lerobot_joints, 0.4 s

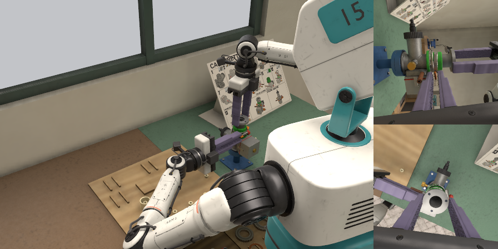R joints 103 6 -95 60 -77 94 -159, 544 -25 197, 0 0 -100, 55 -83 0, 57. L joints 28 38 -44 96 -46 36 8, 505 5 147, 29 -96 1, 9 4 100, 12. Torso joints 389. Base. Camera -437 557 914, 78 -30 -55, -36 -93 1
{"right_j1.pos": 103.0, "right_j2.pos": 6.3, "right_j3.pos": -94.5, "right_j4.pos": 60.4, "right_j5.pos": -77.2, "right_j6.pos": 93.7, "right_j7.pos": -159.4, "right_grip.pos": 44, "left_j1.pos": 28.4, "left_j2.pos": 38.4, "left_j3.pos": -43.9, "left_j4.pos": 95.9, "left_j5.pos": -45.6, "left_j6.pos": 35.8, "left_j7.pos": 8.4, "left_grip.pos": 9, "t1.pos": 388.9, "forward.pos": 0.0, "left.pos": 0.0, "turn_left.pos": 0.0}

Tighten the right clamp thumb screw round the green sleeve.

{"right_j1.pos": 103.0, "right_j2.pos": 6.3, "right_j3.pos": -94.5, "right_j4.pos": 60.4, "right_j5.pos": -77.2, "right_j6.pos": 93.6, "right_j7.pos": -159.5, "right_grip.pos": 37, "left_j1.pos": 28.9, "left_j2.pos": 38.2, "left_j3.pos": -44.5, "left_j4.pos": 96.0, "left_j5.pos": -46.0, "left_j6.pos": 35.2, "left_j7.pos": 8.9, "left_grip.pos": 9, "t1.pos": 388.9, "forward.pos": 0.1, "left.pos": -0.1, "turn_left.pos": 0.0}
